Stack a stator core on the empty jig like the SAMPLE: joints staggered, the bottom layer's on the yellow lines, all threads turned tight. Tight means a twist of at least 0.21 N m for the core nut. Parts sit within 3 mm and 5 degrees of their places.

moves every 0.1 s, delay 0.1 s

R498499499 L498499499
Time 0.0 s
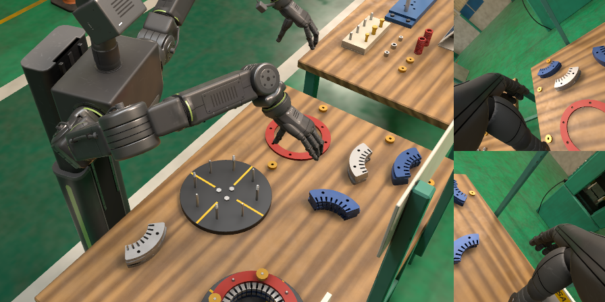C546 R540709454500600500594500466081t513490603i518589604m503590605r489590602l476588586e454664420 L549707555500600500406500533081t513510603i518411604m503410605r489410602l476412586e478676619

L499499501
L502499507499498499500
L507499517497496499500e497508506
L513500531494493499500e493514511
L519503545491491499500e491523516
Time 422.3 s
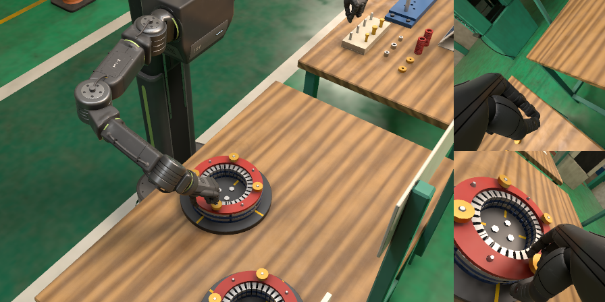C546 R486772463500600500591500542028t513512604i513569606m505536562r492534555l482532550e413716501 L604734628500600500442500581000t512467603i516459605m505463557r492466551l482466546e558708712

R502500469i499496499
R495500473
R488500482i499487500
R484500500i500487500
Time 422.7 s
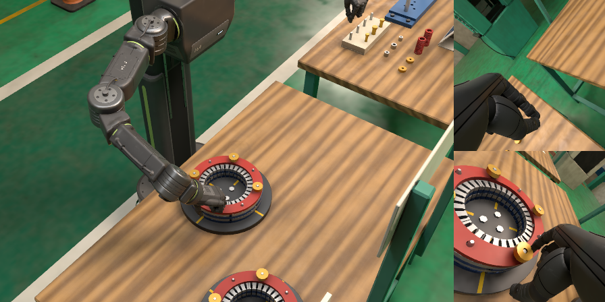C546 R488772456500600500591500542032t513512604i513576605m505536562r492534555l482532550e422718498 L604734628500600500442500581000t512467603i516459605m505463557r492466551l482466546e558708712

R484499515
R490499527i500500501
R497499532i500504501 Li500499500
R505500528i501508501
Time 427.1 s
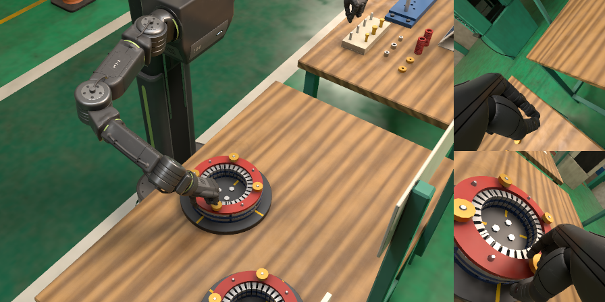C546 R486773463500600500591500542027t513512604i513567606m505536562r492534555l482532550e413717501 L604734628500600500442500581000t512467603i516458605m505463557r492466551l482466546e558708712

R504499490i499497500e512501496
Ri498494500
Ri498492500
Ri498490500
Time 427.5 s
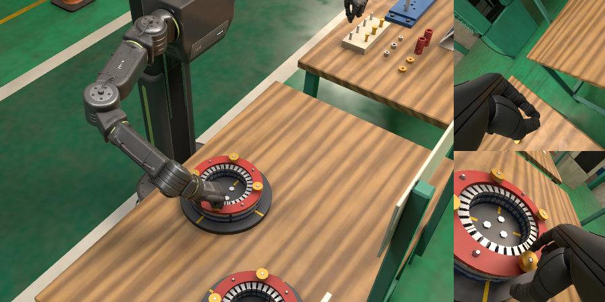C546 R489773460500600500591500542031t513512604i514573605m505536562r492534555l482532550e418717499 L604734628500600500442500581000t512467603i516458605m505463557r492466551l482466546e558709712

Ri499489499 Li500499500
Ri500487499
R497500499i500487499
Ri500486499
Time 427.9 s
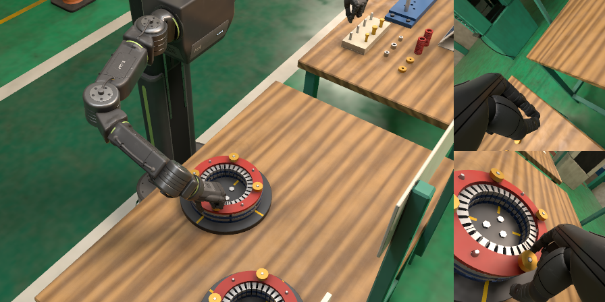C546 R489773460500600500591500542031t513511604i512573605m505536562r492534555l482532550e418717499 L604734628500600500442500581000t512467603i516458605m505463557r492466551l482466546e558709712

R496500497i501485499
R496500488i501484499
R495500478i501483499
R491500476i501482499
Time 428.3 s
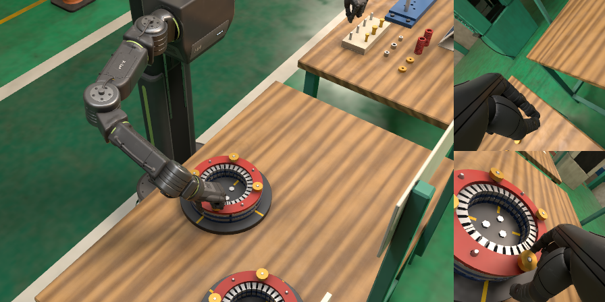C546 R489773459500600500591500542031t513511604i512573605m505536562r492534555l482532550e418717499 L604734628500600500442500581000t512467603i516458605m505463557r492466551l482466546e558709712

R486500483i502480498
R484500499 Li500499500
R485499514i501502500
R491499526i500511502
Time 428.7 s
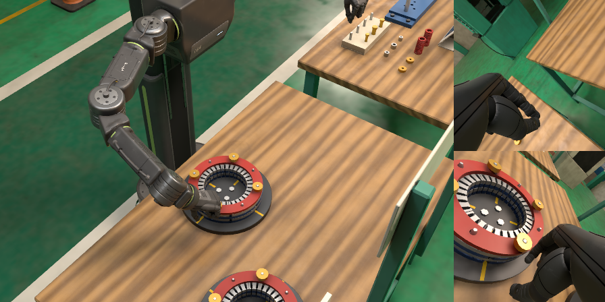C546 R485773453500600500591499542021t513511604i513554604m505536562r492534555l482532550e421717498 L604734627500600500442500581000t512467603i516458605m505463557r492466551l482466546e558709712

R496500532i500511502
R503500528i499510501
R510501519i499512501
R514500503i499512500
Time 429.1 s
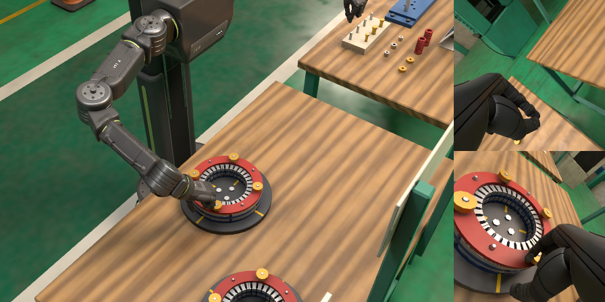C546 R483773461500600500591500542024t513512604i514559605m505536562r492534555l482532550e413716501 L604734628500600500442500581000t512467603i516458605m505463557r492466551l482466546e558708712

R514500489i500503500
R509499479
R505499476i499497500 Li500499500
R499499476i499493500
